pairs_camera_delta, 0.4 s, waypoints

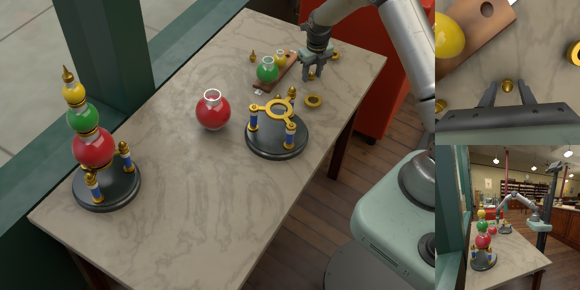R 322 -238 1577, 3 64 77, 89 -36 27, 43. Base. Camera 1085, -3 -64 -77

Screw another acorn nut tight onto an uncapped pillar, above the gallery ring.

position x=+0 y=+0 z=+0 grip=-43 | base forward=+0 left=+0 turn_left=+0.0
